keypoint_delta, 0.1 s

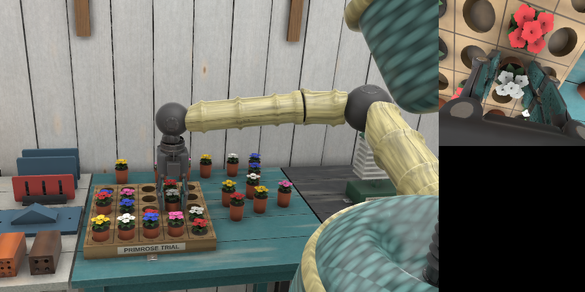R -101 563 1012, 0 100 0, 98 0 18, 46. Base. Camera 1475, 2 37 93, 100 -5 0

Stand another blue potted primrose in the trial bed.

R500493499494500500507499502 B500500500
